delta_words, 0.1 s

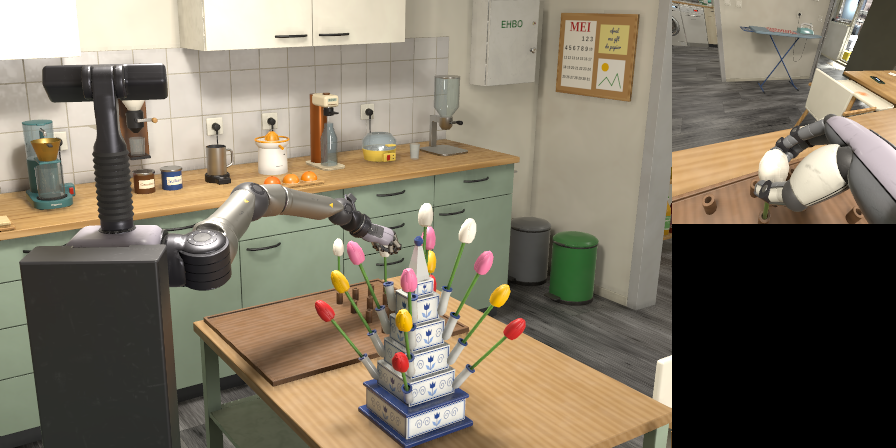R 131 660 1987, 17 78 60, 96 0 -27, 25, tips 13 16 105, 20 53 106, 6 55 105, -8 34 55. Base. Camera 833, 0 28 96, 100 1 0

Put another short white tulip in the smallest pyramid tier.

R up 3 close 15t500507499i500498500m500497499r500500498 B500500500
